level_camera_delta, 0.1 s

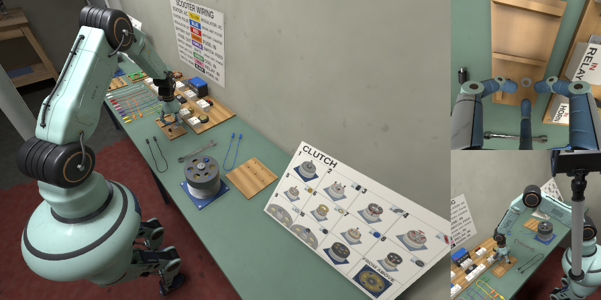R -278 700 853, 0 100 -1, 96 0 28, 30, tips 0 -23 133, 20 12 133, -20 11 132. Base. Camera 736, -1 73 68, 100 2 0

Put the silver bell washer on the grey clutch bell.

R501503500501501500499t500500500i500500500m500500500 B500500500
